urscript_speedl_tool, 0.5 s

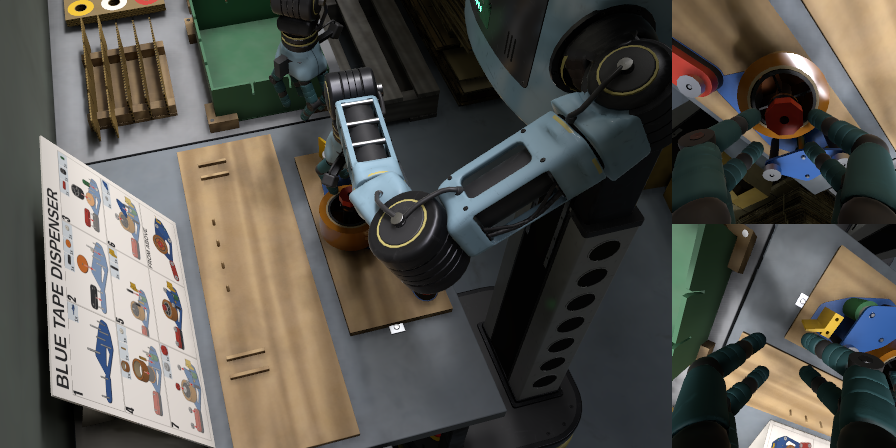R -65 932 985, 0 100 0, 71 0 -71, 32, tips 19 -24 131, 19 24 131, -19 23 131, -19 -23 131. L 23 960 816, 4 100 7, -89 0 45, 42, tips 19 29 131, 19 -29 131, -19 -29 131, -19 29 131. Base. Camera 1063, -1 79 61, 100 1 0

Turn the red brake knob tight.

speedl(in_tool([0.000, 0.000, 0.000, 0.00, 0.00, 0.00]), a=5) # right
rq_move(183) # right
set_thumb([0.000, 0.000, 0.000]) # right
set_index([0.000, 0.000, 0.000]) # right
set_middle([0.000, 0.000, 0.000]) # right
set_ring([0.000, 0.000, 0.000]) # right
speedl(in_tool([0.017, 0.032, -0.002, -0.16, -0.01, -2.09]), a=5) # left
rq_move(159) # left
set_thumb([0.000, 0.000, 0.000]) # left
set_index([0.000, 0.000, 0.000]) # left
set_middle([0.000, 0.000, 0.000]) # left
set_ring([0.000, 0.000, 0.000]) # left
set_base([0.000, 0.000, 0.000])
